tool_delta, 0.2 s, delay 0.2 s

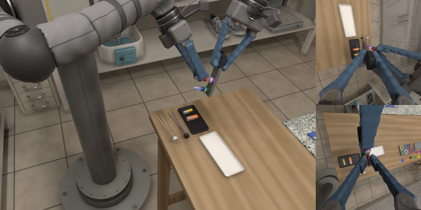R 120 469 606, 52 83 -23, 26 -40 -88, 10. L 173 447 626, -42 85 -31, -88 -47 -8, 13. Camera 695, 0 70 72, 100 0 0

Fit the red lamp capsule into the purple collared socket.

R504498504500501500495 L500500500500500500489
